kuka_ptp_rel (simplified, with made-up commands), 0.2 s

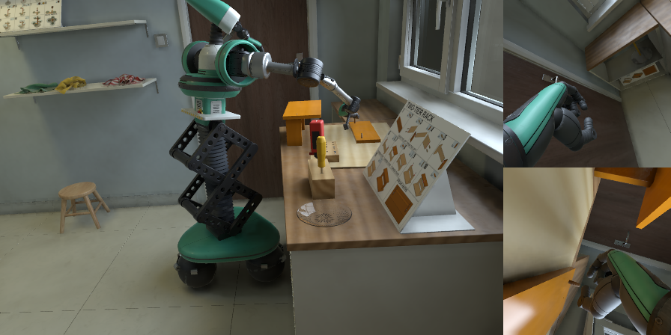R joints 88 53 -116 67 17 36 -10, 653 -267 800, 86 19 -48, -21 98 0, 7, tips 17 31 106, 18 63 108, 7 43 74, -10 40 66, -22 39 59. L joints 52 66 -8 119 69 -100 12, 467 342 1093, 3 18 -98, -97 25 2, 7, tips 17 -31 106, 18 -63 108, 7 -43 74, -10 -40 66, -21 -39 59. Torso joints 224. Base. Camera -723 -1641 1291, 45 82 -36, 86 -51 -9

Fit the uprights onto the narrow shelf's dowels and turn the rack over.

R: PTP_REL {A1 2.35, A2 1.33, A3 -0.79, A4 2.35, A5 -1.23, A6 -0.87, A7 1.76}
R: GRIP(7.8)
L: PTP_REL {A1 -0.14, A2 0.08, A3 0.15, A4 0.07, A5 0.08, A6 0.03, A7 0.01}
